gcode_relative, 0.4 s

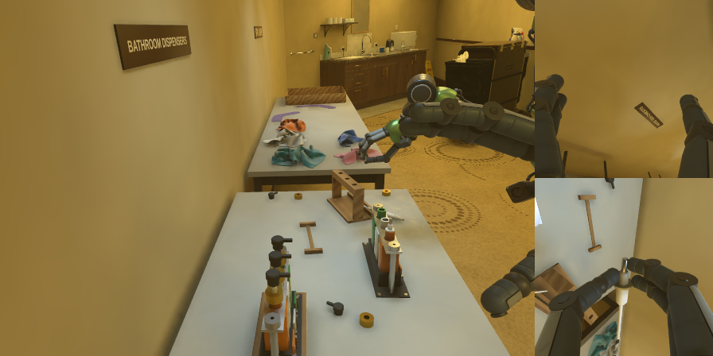R 457 -298 285, 79 -6 -61, 61 17 77, 9, tips 0 -13 146, 12 12 146, -12 15 147. L 512 495 521, 96 28 -8, -25 64 -73, 126, tips 0 75 145, 12 -74 147, -12 -74 147. Base. Camera 626 767 653, 11 -92 -37, -99 -10 -7

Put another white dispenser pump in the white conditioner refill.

T1 G91 G1 X24.1 Y34.1 Z24.5 A23.8 B-9.5 C-14.4 S0.0
